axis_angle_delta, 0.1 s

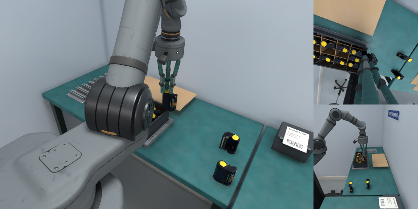R 596 115 189, 1 -1 -100, 88 -48 1, 21. Base. Camera -7 -240 613, 68 45 -58, 57 -82 4

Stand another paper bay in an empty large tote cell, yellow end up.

position: -2.2 4.9 0.3; rotation: 0.23 0.51 -0.83 0.3; gripper: 1.7
